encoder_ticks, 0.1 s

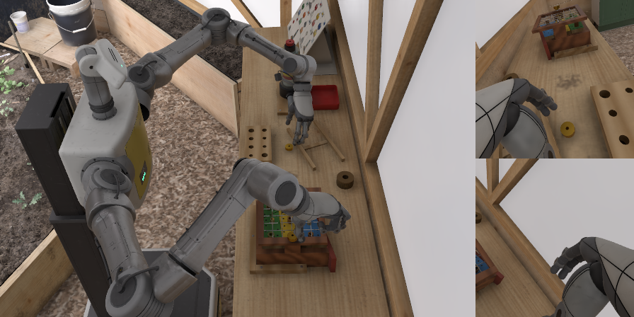R joints 65 85 -32 111 93 -80 24, 613 -383 342, 0 0 -100, 94 34 0, 66, tips 12 10 134, 25 92 135, 7 92 135, -11 43 71. L joints 73 72 -76 97 126 -62 -36, 589 287 64, -31 0 -95, -31 94 10, 88, tips 10 0 134, 25 -105 136, 7 -103 135, -11 -43 72. Torso joints 646. Base. Camera 517 -1118 1268, -7 73 -69, 100 3 -7
2789,3020,1687,3307,3105,1136,2323,66,12,10,134,25,92,135,7,92,135,-11,43,71,2884,2869,1180,3156,3481,1339,1641,88,10,0,134,25,-105,136,7,-103,135,-11,-43,72,646,0,0,2048

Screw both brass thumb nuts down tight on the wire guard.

2789,3020,1687,3307,3104,1136,2323,66,12,10,134,25,92,135,7,92,135,-11,44,71,2883,2932,1149,3305,3347,1503,1761,70,12,-10,134,26,-95,136,7,-92,135,-11,-43,71,646,0,0,2048
